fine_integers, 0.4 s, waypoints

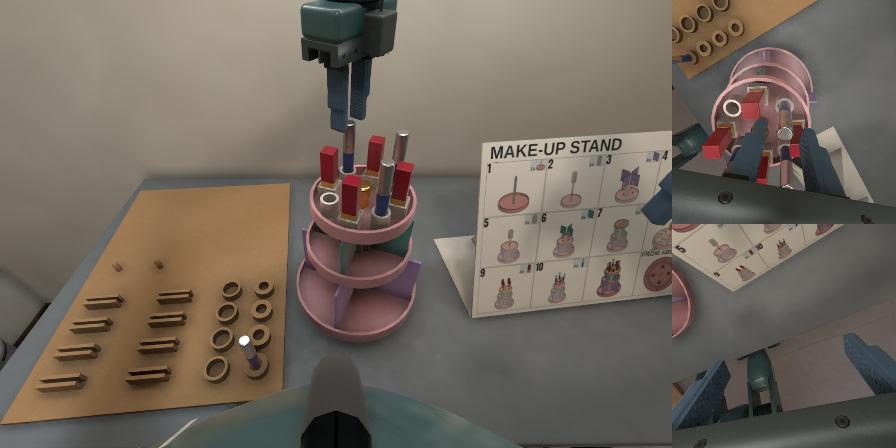R 302 -351 319, -1 -1 -100, -16 -99 1, 110. L 482 -16 326, 0 0 -100, 80 -60 0, 32. Base. Camera 111 0 498, 71 0 -70, 0 -100 0
30194,-35071,31940,31224,-2452,-124,11000,48242,-1635,32642,28062,14092,19,3198,0,0,0

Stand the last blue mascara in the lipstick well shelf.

30195,-35088,31932,31223,-2451,-120,11000,44475,982,34463,28118,13963,26,3198,7,-5,-1
